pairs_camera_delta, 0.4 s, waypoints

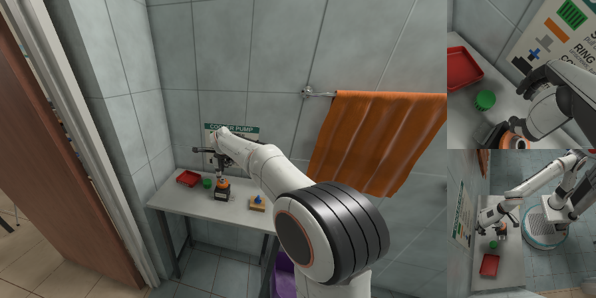R -20 131 802, -1 89 46, 5 -46 88, 55, tips 23 34 175, 34 111 178, 9 110 178, -14 57 93, -31 56 84. Camera 586, 0 -89 -47

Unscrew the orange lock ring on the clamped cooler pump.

position x=+2 y=+27 z=-47 rotation rx=+0.2 ry=+0.3 rz=+0.2 grip=+16 thumb thumb_x=+1 thumb_y=-17 thumb_z=+2 ring ring_x=+0 ring_y=+0 ring_z=-1 little little_x=+0 little_y=+0 little_z=+0
